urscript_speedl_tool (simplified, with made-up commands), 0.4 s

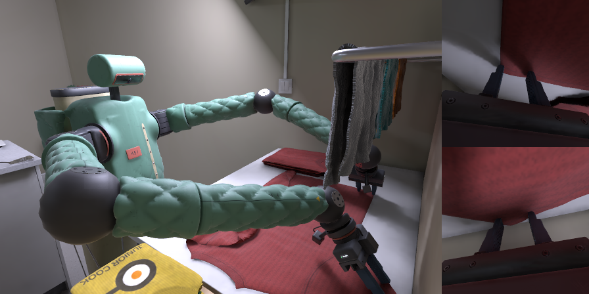R 335 467 437, 50 76 -41, 64 0 77, 44. L 557 467 888, 35 83 43, -77 0 63, 40. Base. Camera 1285, -1 29 96, 100 4 0

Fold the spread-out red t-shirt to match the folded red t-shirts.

right: speedl(in_tool([0.001, 0.000, 0.001, 0.00, -0.01, 0.00]), a=5)
right: rq_move(176)
left: speedl(in_tool([-0.001, 0.006, 0.001, 0.00, 0.01, 0.00]), a=5)
left: rq_move(181)
set_base([0.000, 0.000, 0.000])
